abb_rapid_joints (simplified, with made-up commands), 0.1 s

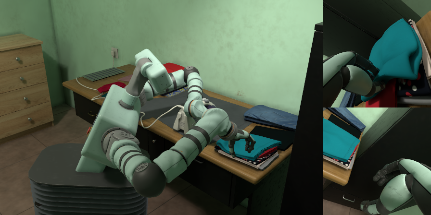R joints 100 98 -47 118 -109 72 -172, 588 -247 165, 16 7 -99, 89 41 17, 44, tips 13 11 104, 18 68 105, 3 68 105. L joints 123 55 -86 125 71 -102 120, 598 40 55, 37 8 -93, -91 24 -34, 3, tips 11 -36 103, 17 -51 105, 1 -53 106. Torso joints 37. Camera 331 -1213 788, -2 91 -42, 100 2 -1
T_ROB_R: MoveAbsJ [100.0,98.2,-46.5,118.4,-108.8,72.5,-171.6], v10, fine, tool0;
T_ROB_R: g_MoveTo 43.8;
T_ROB_R: Set_thumb [13.0,11.2,104.1];
T_ROB_R: Set_index [17.7,67.5,105.3];
T_ROB_R: Set_middle [3.5,67.6,104.8];
T_ROB_L: MoveAbsJ [122.7,54.8,-85.6,125.2,71.2,-101.7,120.4], v10, fine, tool0;
T_ROB_L: g_MoveTo 3.3;
T_ROB_L: Set_thumb [11.3,-36.5,103.0];
T_ROB_L: Set_index [17.5,-51.4,105.1];
T_ROB_L: Set_middle [0.6,-53.4,105.5];
Set_torso [37.2];

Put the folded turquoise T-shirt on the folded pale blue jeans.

T_ROB_R: g_MoveTo 43.9;
T_ROB_R: Set_thumb [13.1,10.9,104.1];
T_ROB_R: Set_index [17.7,67.7,105.3];
T_ROB_R: Set_middle [3.5,67.8,104.9];
T_ROB_L: MoveAbsJ [123.4,54.6,-85.6,124.7,72.6,-102.4,120.4], v30, fine, tool0;
T_ROB_L: g_MoveTo 0.1;
T_ROB_L: Set_thumb [18.9,-72.0,77.3];
T_ROB_L: Set_index [16.5,-24.2,90.3];
T_ROB_L: Set_middle [4.0,-37.0,97.7];
